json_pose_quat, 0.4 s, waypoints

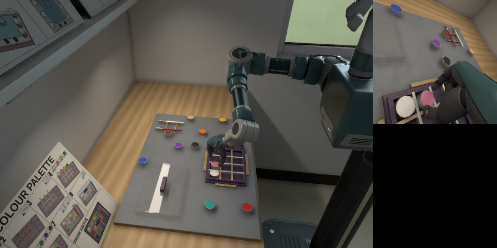R 460 17 63, 1 0 -100, 71 -70 0, 22, tips 15 20 124, 15 70 126, 7 45 62, -10 43 56, -22 42 51. Base. Camera 475 836 798, 10 -81 -57, -99 -13 1
{"arm": {"position": [0.460, 0.017, 0.063], "rotation": [0.000, -0.923, -0.386, -0.003], "gripper": 0.022, "thumb": [0.015, 0.020, 0.124], "index": [0.015, 0.070, 0.126], "middle": [0.007, 0.045, 0.062], "ring": [-0.010, 0.043, 0.056], "little": [-0.022, 0.042, 0.051]}, "base": [0.000, 0.000, 0.000]}

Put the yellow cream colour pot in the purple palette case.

{"arm": {"position": [0.454, -0.074, 0.095], "rotation": [0.000, -0.923, -0.385, -0.002], "gripper": 0.030, "thumb": [0.015, 0.015, 0.124], "index": [0.015, 0.077, 0.126], "middle": [0.006, 0.044, 0.072], "ring": [-0.010, 0.041, 0.064], "little": [-0.021, 0.040, 0.057]}}
